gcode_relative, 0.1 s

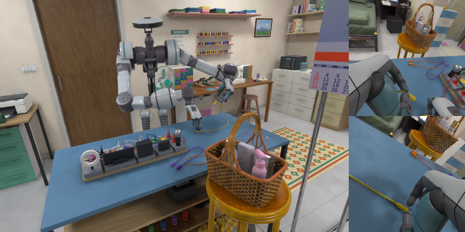R 627 234 18, -1 0 -100, 100 3 -1, 9, tips 24 38 133, 26 79 135, 9 54 93. L 631 376 208, 1 -65 -76, -96 -22 17, 0, tips 24 -50 134, 27 -71 136, 9 -54 85. Base. Camera 1792 -115 576, -92 16 -35, 19 98 -4

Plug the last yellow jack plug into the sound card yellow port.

T1 G91 G1 X1.8 Y0.8 Z-0.7 A0.0 B0.0 C0.0 S8.6
